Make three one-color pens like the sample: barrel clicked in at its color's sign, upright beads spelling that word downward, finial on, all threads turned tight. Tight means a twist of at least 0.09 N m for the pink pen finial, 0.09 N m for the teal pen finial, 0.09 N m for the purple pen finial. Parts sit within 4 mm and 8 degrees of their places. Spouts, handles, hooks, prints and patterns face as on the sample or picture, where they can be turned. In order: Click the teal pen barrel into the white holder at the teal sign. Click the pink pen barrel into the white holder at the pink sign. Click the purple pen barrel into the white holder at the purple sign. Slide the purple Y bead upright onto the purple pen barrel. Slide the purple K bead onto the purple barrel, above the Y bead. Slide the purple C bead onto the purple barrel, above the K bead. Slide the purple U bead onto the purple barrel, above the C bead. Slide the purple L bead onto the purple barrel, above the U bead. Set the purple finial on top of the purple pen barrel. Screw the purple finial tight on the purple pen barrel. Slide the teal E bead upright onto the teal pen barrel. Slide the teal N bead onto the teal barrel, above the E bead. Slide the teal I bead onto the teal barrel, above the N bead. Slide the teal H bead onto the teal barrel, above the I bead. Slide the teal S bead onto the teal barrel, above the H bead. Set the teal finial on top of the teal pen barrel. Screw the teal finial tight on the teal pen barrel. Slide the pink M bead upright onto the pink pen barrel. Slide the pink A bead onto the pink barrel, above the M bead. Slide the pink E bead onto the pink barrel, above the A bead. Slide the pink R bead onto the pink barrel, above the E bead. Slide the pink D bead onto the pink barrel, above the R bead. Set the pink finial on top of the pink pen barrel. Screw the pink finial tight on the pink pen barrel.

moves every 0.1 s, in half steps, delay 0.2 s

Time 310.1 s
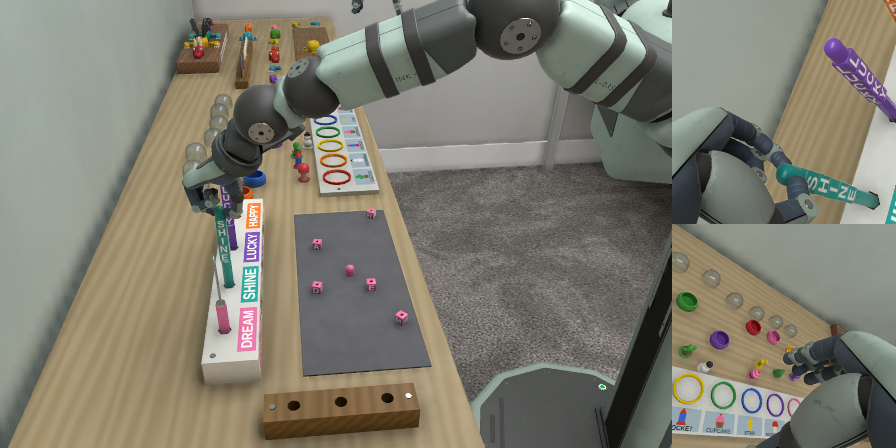C533 R520572552500600500412500547081t513490603i518589604m503590605r489590602e610514552 L457615423501600499590499457003t518472590i515451592m506462553r492464547e544539399

L504500500500532498500t498479486i506522481
L504500500502528500500
L506500500502520500500
L506500500500514500500
L504500500500512500500
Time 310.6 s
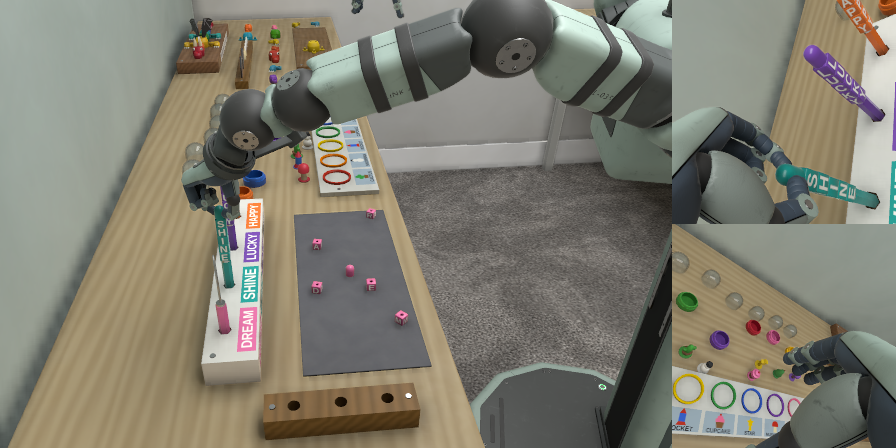C533 R520572552500600500412500547081t513490603i518589604m503590605r489590602e610514552 L457615423501600500579499438003t518472590i515451592m506462553r492464547e542543396

L504500500500512498500
L506500500500512498500
L506500500500508500500
hold
hold
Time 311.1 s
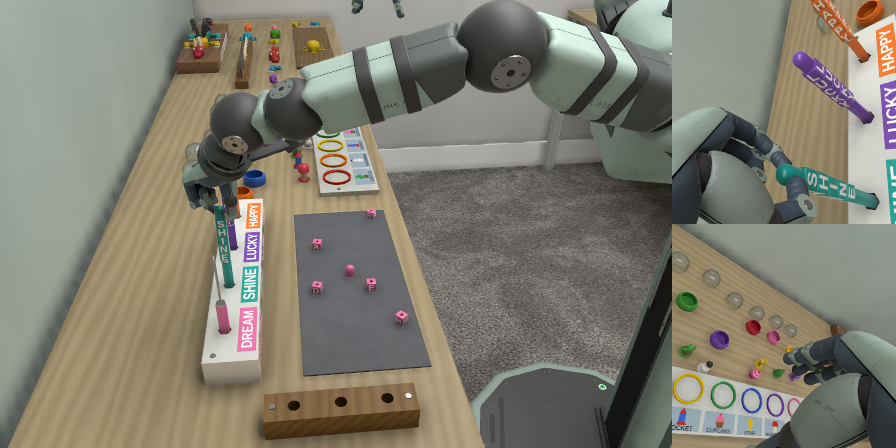C533 R520572552500600500412500547081t513490603i518589604m503590605r489590602e610514552 L457615423501600500570499429003t517472590i515451592m506462553r492464547e541547396

L504498500
Lt497479486i505523480
hold
hold
L504498500500500500500
hold
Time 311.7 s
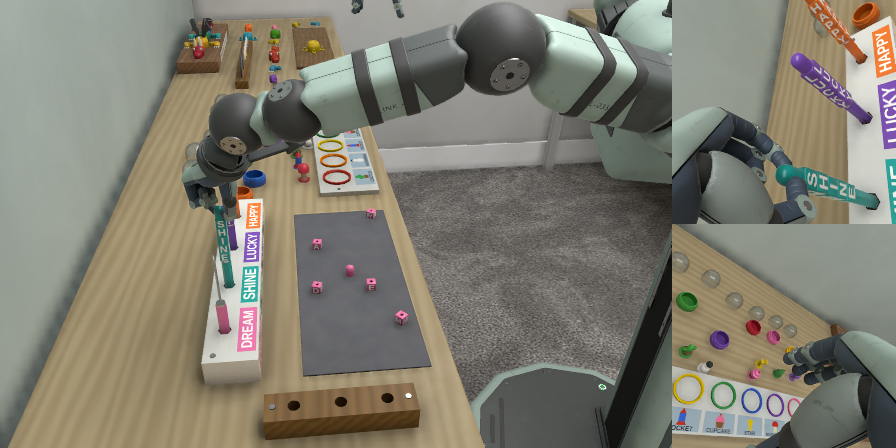C533 R520572552500600500412500547081t513490603i518589604m503590605r489590602e610514552 L457615423501600500569499428003t516472591i515451592m506462553r492464547e541547395

hold
hold
Lt499485491i504518487
Lt499495498i501506497
Lt500501500i500499500
hold
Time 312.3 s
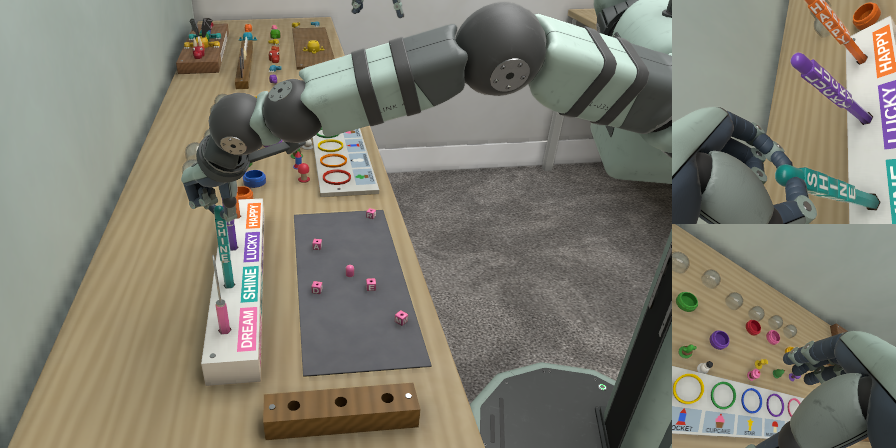C533 R520572552500600500412500547081t513490603i518589604m503590605r489590602e610514552 L457615423501600500569499428003t516472591i515451592m506462553r492464547e541547395

Lt500501500i500499500
Lt500501500i500499500
Lt500504500i500497500
Lt499506500i499494499m500501503r500501503
Lt498504500i499496499m500501506r500502505
Lt498501500m500501506r500502507
Lt499499500m500500505
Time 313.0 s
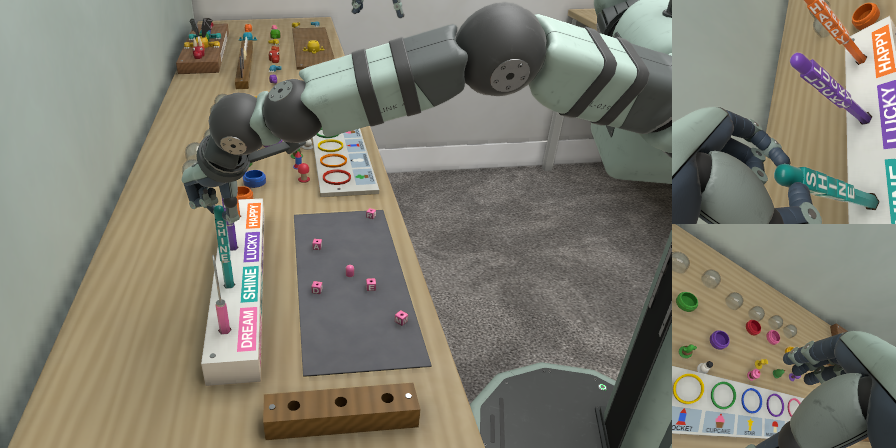C533 R520572552500600500412500547081t513490603i518589604m503590605r489590602e609514552 L457615423501600500569499428011t516478591i515445592m506463554r492465548e541547395

Li500501500m500500504r500500504
Lt500499500
hold
hold
hold
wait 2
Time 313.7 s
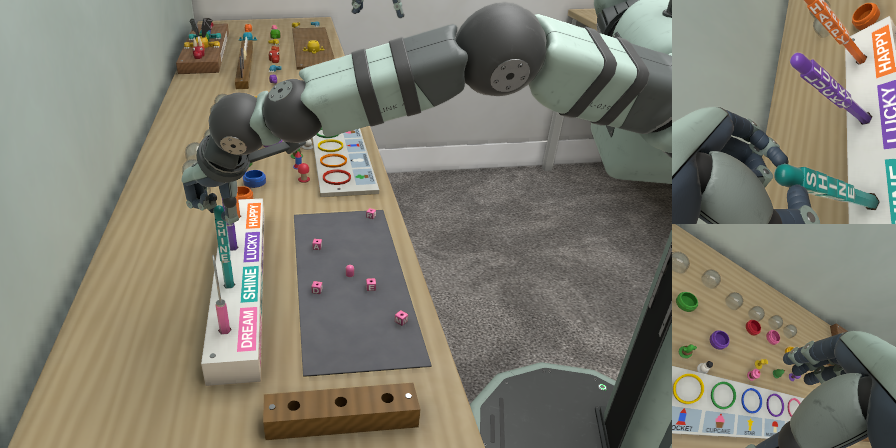C533 R520572552500600500412500547081t513490603i518589604m503590605r489590602e609514552 L457615423501600500569499428010t515477591i514445592m506464562r492466555e541547395

L502498502
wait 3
L504498500500496500500
L504500498500490500500
L504498500500482500500
L504498500500474500500
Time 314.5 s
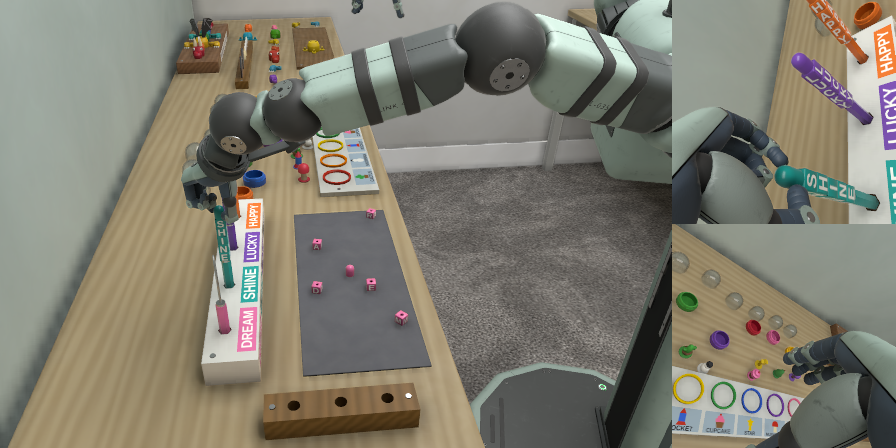C533 R520572552500600500412500547081t513490603i518589604m503590605r489590602e609514552 L456615423501600500571499429010t515477591i514445592m506464562r492466555e541547396

L504498500500466500500
L504498500500464500500
L504498500498464500500
L504498498498462500500
L504498498500462500500
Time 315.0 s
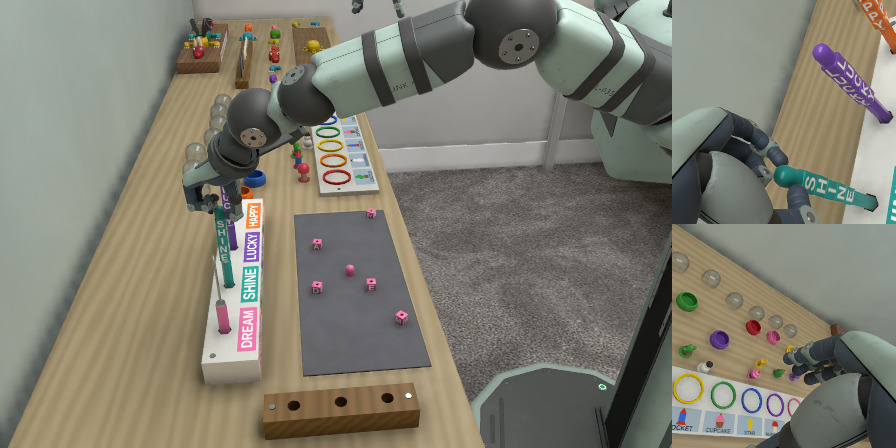C533 R520572552500600500412500547081t513490603i518589604m503590605r489590602e609514552 L457615423502600500587499451010t515477591i514445592m506464562r492466555e543541398

L504498500500464500500
L502498500500464500500
L502498500500462500500
L504498500500462500500
L504498500498462502500
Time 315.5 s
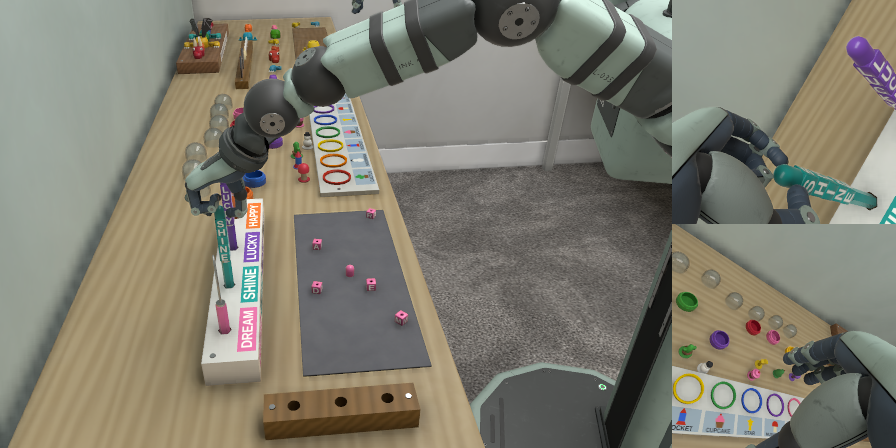C533 R520572552500600500412500547081t513490603i518589604m503590605r489590602e609514552 L457615423502600500598498483010t515477591i514445592m506464562r492466555e545537403

L504498498498464500500
L502498498500464500500
L502500500500462500500
L502500500500462500500
L502498500500466500500
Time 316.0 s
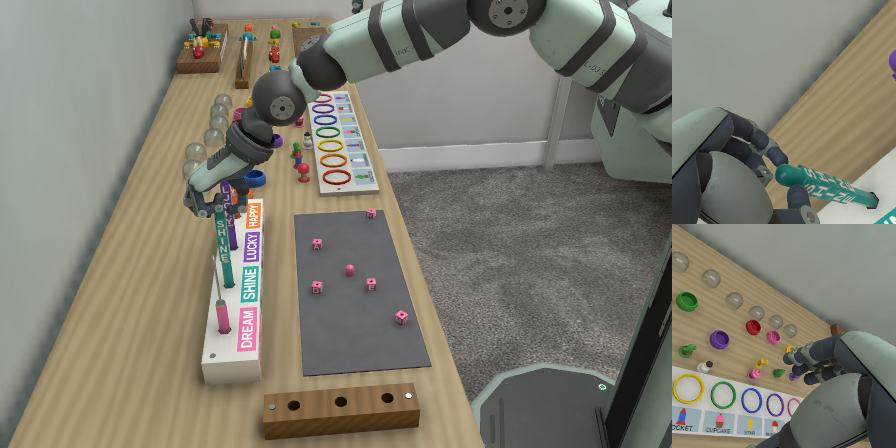C533 R520572552500600500412500547081t513490603i518589604m503590605r489590602e609514552 L457615422502600500599498517010t515477591i514445592m506464562r492466555e545536410

L504498498500470500500
L504498498498478500500
L504498498498486500500
hold
hold
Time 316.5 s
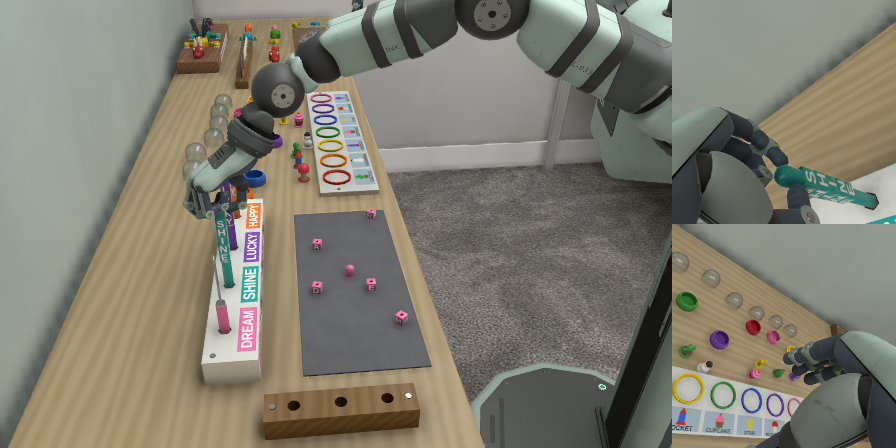C533 R520572552500600500412500547081t513490603i518589604m503590605r489590602e609514552 L457615423502600499591499542010t515477591i514445592m506464562r492466555e544539418

hold
hold
hold
L500500498
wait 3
L504498498
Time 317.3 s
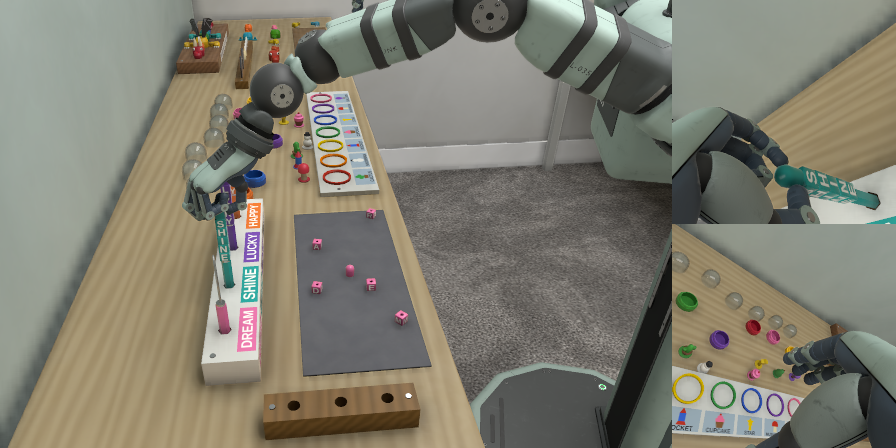C533 R520572552500600500412500547081t513490603i518589604m503590605r489590602e609514552 L457615422502600499590499544010t515477591i514445592m506464562r492466555e544540419

L504498498502500502500t500499500i500502500
Lt500496500i501505500
Li501505500
Lt500496500i501505500
Lt500499500i501505500
Lt500497498i500505498
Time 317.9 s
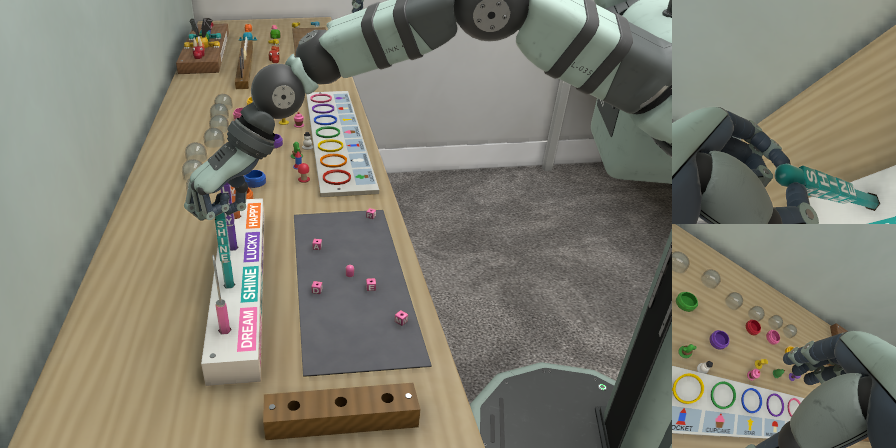C533 R520572552500600500412500547081t513490603i518589604m503590605r489590602e609514552 L457615422501600500590499544006t515475591i515448592m506464562r492466555e544539418

Lt501488493i502512492m500500498r500500498
Lt503479487i504519485m500500497
Lt503478486i505520484r500500497
Lt503477486i505521484m500500497
Lm500500497r500500498
Lt503477485i505522483r500500498
Lm500500497r500500498
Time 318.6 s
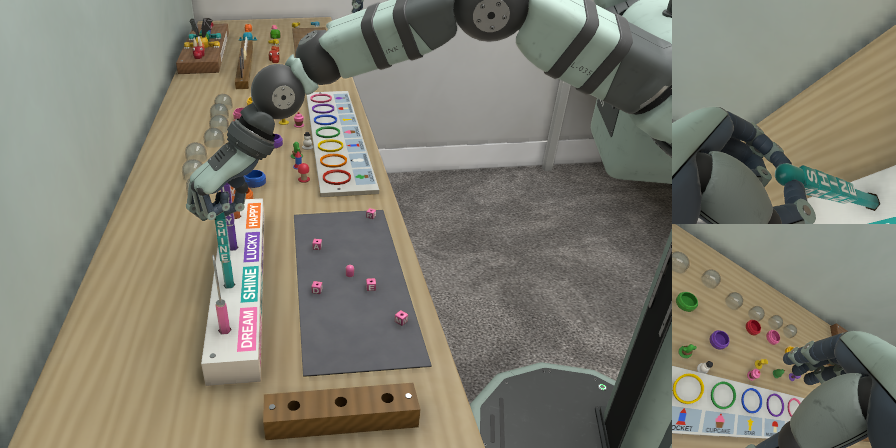C533 R520572552500600500412500547081t513490603i518589604m503590605r489590602e609514552 L457615422501600500590499544003t514473590i515451592m506464559r492466552e544539418

L502498500500502500500
L502498500500516500500m500500497r500500498
L502498500500532500500
L502498500500540500500
L502498500500540500500m500499499r500499499
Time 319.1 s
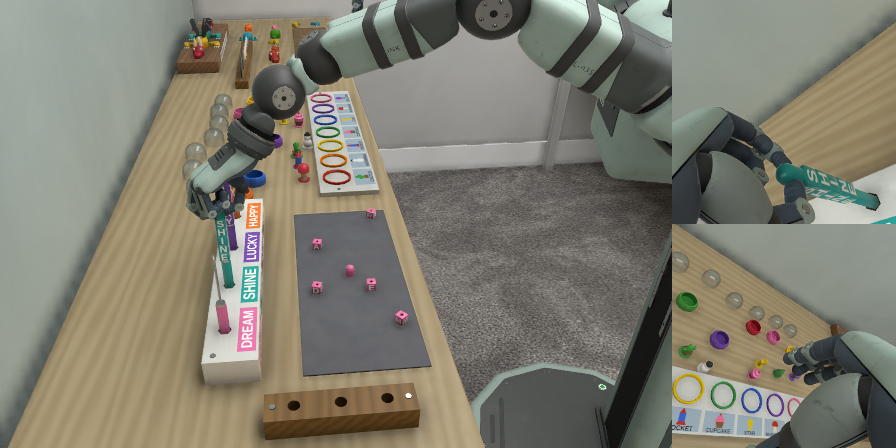C533 R520572552500600500412500547081t513490603i518589604m503590605r489590602e609514552 L457615422501600499593499537003t515472591i515451592m506464554r492466549e544539417

L502498502500530500500
L502498502500520500500
L504498502500516500500r500499499
L504498504502514500500
L502498504502514498500
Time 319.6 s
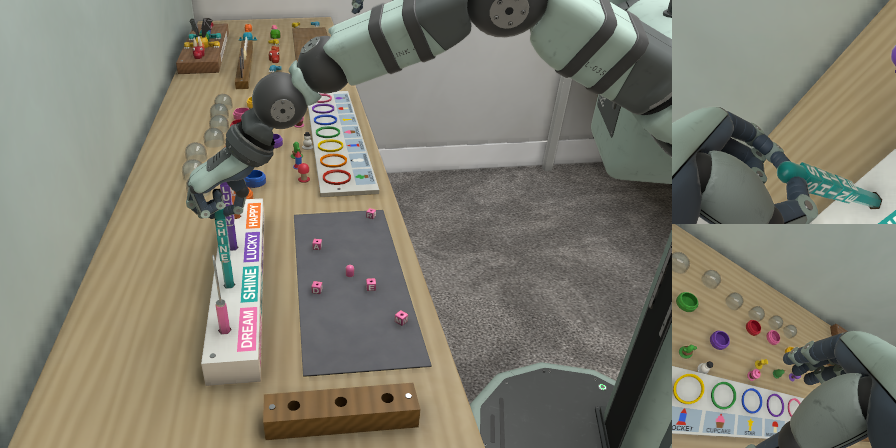C533 R520572552500600500412500547081t513490603i518589604m503590605r489590602e609514552 L457615422501600499599499511003t517472591i515451592m506463553r492465548e545536410

L502498504500514498500
L504498504500514500500
L504498504500514500500
L504498504500514500500
L504498504500514498500
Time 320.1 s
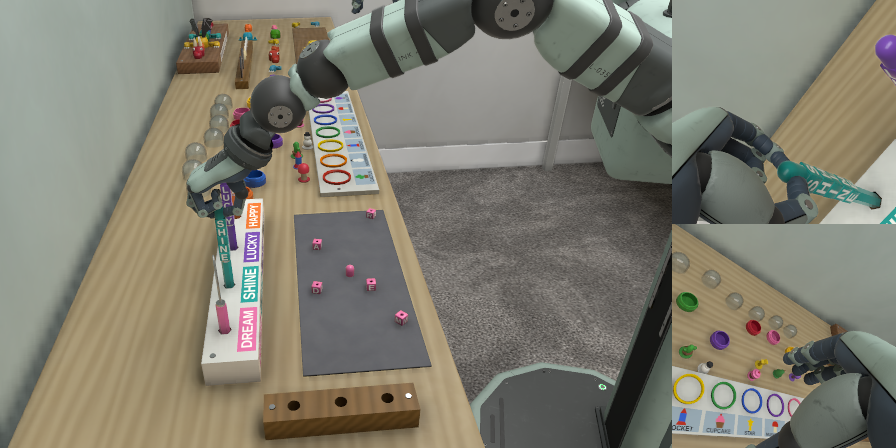C533 R520572552500600500412500547081t513490603i518589604m503590605r489590602e609514552 L457615422501600500600499499003t518472591i515451592m506463553r492464547e545536407

L504498504500514498500
L504498504502516498500
L504498504502526500500
L504498504500534500500
L504498504500530500500
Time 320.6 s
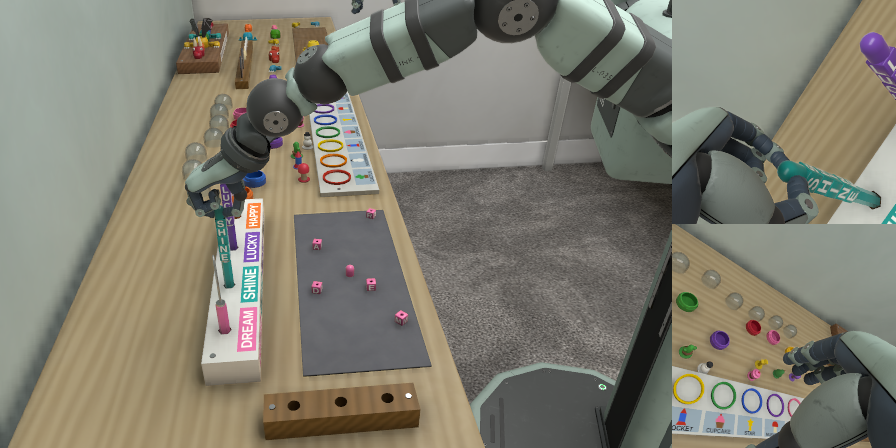C533 R520572552500600500412500547081t513490603i518589604m503590605r489590602e609514552 L457615422501600500599499485003t518472591i515451592m506463553r492464547e545536404

L504498504500520498500
L506498506500516498500t498479485i505523482r499499499
L506498506500514498500
L506498504500514498500
L506498504500514500500
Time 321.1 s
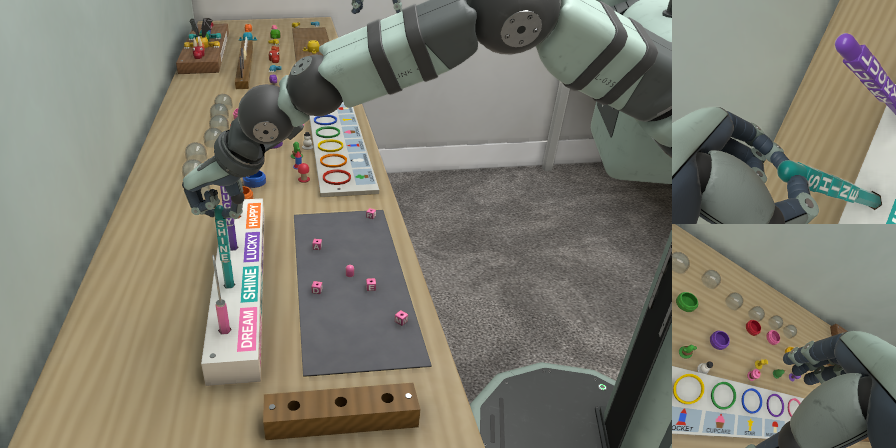C533 R520572552500600500412500547081t513490603i518589604m503590605r489590602e609514552 L457615422501600500594499465002t518472591i515451592m506463553r491464547e545538400

hold
L506498504500504498500
hold
hold
Lt499482488i505520484
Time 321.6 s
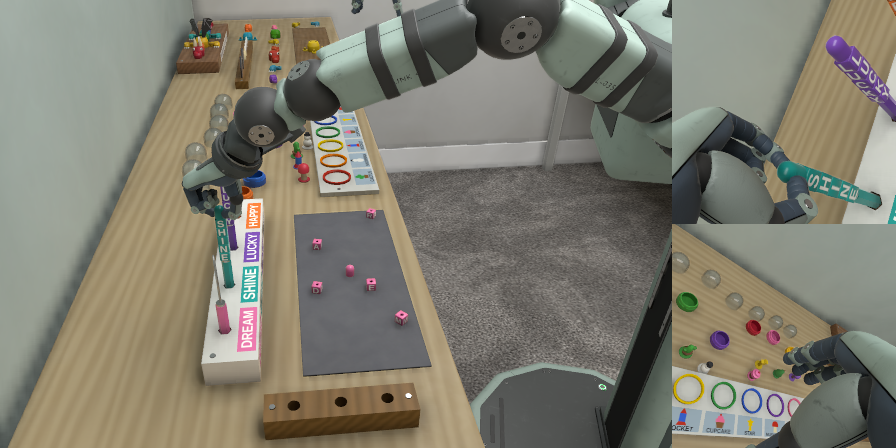C533 R520572552500600500412500547081t513490603i518589604m503590605r489590602e610514552 L456615422501600500591499458002t518472591i515451592m506463553r491464546e544539399

Lt499483492i504519491
Lt496496506i499501508m500500503r500501502
Lt497516514i497476514m500501506r501501504
Lt496532512i497462509m500501507r501503506
Lt499535506i499466504m499501506r500501505
Lt499523500m499500504r500501505
Lt499512498i501492498r500500504
